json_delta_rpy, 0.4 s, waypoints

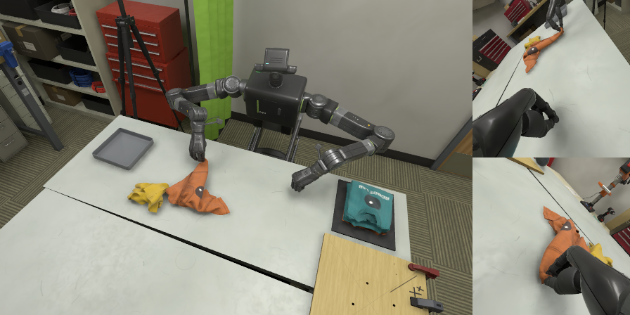R 484 -235 32, 0 0 -100, 93 37 0, 0, tips 15 42 125, 19 55 126, 5 48 126, -13 47 122, -27 49 110. L 482 243 33, -1 0 -100, -48 88 0, 0, tips 9 -47 122, 21 -47 124, 6 -44 68, -10 -41 61, -22 -40 55. Base. Camera 1289 230 1026, -64 -23 -73, -36 93 2

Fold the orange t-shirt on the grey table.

{"right": {"position": {"x": -1.0, "y": -0.3, "z": 0.7}, "grip": 0.01, "thumb": {"thumb_x": 4.8, "thumb_y": 33.2, "thumb_z": -16.9}, "index": {"index_x": 1.2, "index_y": -20.6, "index_z": -9.1}, "middle": {"middle_x": 0.9, "middle_y": -9.9, "middle_z": -6.1}, "ring": {"ring_x": 0.0, "ring_y": 0.8, "ring_z": 0.0}, "little": {"little_x": 0.1, "little_y": 0.0, "little_z": 0.0}}, "left": {"position": {"x": 24.2, "y": -28.6, "z": 33.0}, "rotation": {"roll": 0.0, "pitch": 0.2, "yaw": 10.2}, "thumb": {"thumb_x": 1.7, "thumb_y": 0.0, "thumb_z": 0.4}, "index": {"index_x": 0.0, "index_y": -0.4, "index_z": 0.2}, "middle": {"middle_x": 0.0, "middle_y": 0.0, "middle_z": 0.5}, "ring": {"ring_x": -0.1, "ring_y": 0.3, "ring_z": 0.5}, "little": {"little_x": 0.5, "little_y": 1.0, "little_z": 1.4}}, "base": {"forward": 0.2, "left": -0.3, "turn_left": 0.0}}
